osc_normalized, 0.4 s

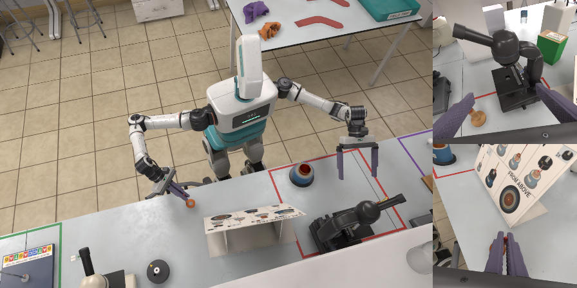R 342 -444 138, 51 46 -72, 66 -75 0, 7. L 636 235 317, 73 -27 -63, -35 -94 0, 128. Base. Camera 893 -500 1449, -49 20 -85, 42 91 -3

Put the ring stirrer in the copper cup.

[0.125, 0.548, 0.094, -0.001, -0.008, 0.024, 1.00, 0.000, 0.000, 0.000, 0.000, 0.000, 0.000, -1.00, 0.000, 0.000, 0.000]
